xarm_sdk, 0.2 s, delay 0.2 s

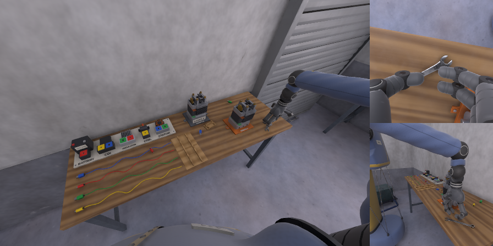R 780 -679 45, -1 -1 -100, -45 89 0, 24, tips 0 -25 158, 15 21 160, -15 22 160. Base. Head -4 47. Camera 136 -14 799, 67 -4 -74, -6 -100 -1
arm.set_servo_cartesian([780.0, -678.5, 45.0, -179.8, -0.5, -153.2])
arm.set_gripper_position(134)
arm.move_thumb(0.0, -24.8, 157.7)
arm.move_index(15.2, 21.3, 159.5)
arm.move_middle(-15.2, 22.3, 159.7)
base.move(0.0, 0.0, 0.0)
head.move(-3.6, 47.5)

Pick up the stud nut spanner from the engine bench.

arm.set_servo_cartesian([790.8, -683.6, 32.6, -179.4, -0.4, -194.1])
arm.set_gripper_position(141)
arm.move_thumb(0.0, -24.7, 158.7)
arm.move_index(15.2, 23.2, 160.6)
arm.move_middle(-15.2, 23.1, 160.4)
base.move(0.1, 0.1, 0.0)
head.move(-3.5, 47.5)
